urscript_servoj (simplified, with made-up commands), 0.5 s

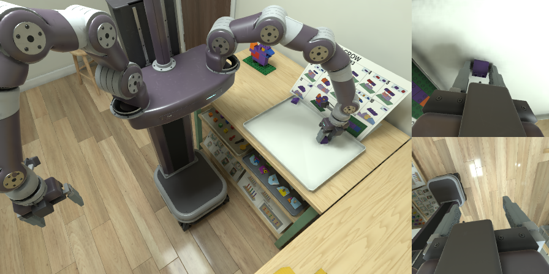R joints 60 11 42 93 0 34 -60, 239 -498 236, 0 0 -100, 0 -100 0, 94. L joints 40 68 25 53 0 34 -67, 431 501 25, -1 0 -100, -45 -89 0, 43. Torso joints 796. Base. Camera 654 -273 866, -51 32 -80, 55 83 -2
right: servoj([1.0501, 0.1857, 0.7331, 1.6242, -0.0001, 0.5998, -1.0503])
right: rq_move(0)
left: servoj([0.7000, 1.1926, 0.4310, 0.9236, -0.0039, 0.5982, -1.1676])
left: rq_move(139)
set_torso([0.796])
set_base([0.000, 0.000, 0.0000])

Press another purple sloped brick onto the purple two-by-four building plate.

left: servoj([0.6999, 1.2121, 0.4280, 0.9105, -0.0049, 0.5936, -1.1665])
left: rq_move(247)
set_base([0.000, 0.000, -0.0001])
